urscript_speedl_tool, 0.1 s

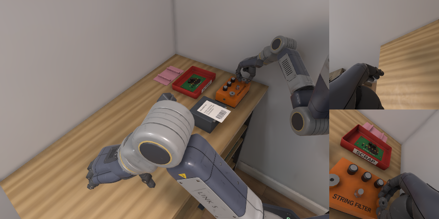R 325 624 782, 1 100 0, -66 1 75, 17, tips 15 33 124, 24 65 125, 6 65 125, -10 40 64, -21 39 57. L -123 420 212, 0 100 0, 96 0 -27, 96, tips 15 12 123, 21 -106 124, 4 -106 125, -13 -107 122, -28 -104 102. Base. Camera 697, -6 71 70, 100 9 0

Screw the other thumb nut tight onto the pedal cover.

speedl(in_tool([-0.001, 0.004, -0.004, -0.03, 0.01, 1.57]), a=5) # right
rq_move(249) # right
set_thumb([0.000, 0.000, 0.000]) # right
set_index([-0.004, -0.009, -0.006]) # right
set_middle([0.000, 0.000, 0.000]) # right
set_ring([0.000, 0.000, -0.011]) # right
set_little([0.000, 0.000, 0.000]) # right
speedl(in_tool([0.000, 0.000, 0.000, 0.00, 0.00, 0.00]), a=5) # left
rq_move(0) # left
set_thumb([0.000, 0.000, 0.000]) # left
set_index([0.000, 0.000, 0.000]) # left
set_middle([0.000, 0.000, 0.000]) # left
set_ring([0.000, 0.000, 0.000]) # left
set_little([0.000, 0.000, 0.000]) # left
set_base([0.000, 0.000, 0.00])
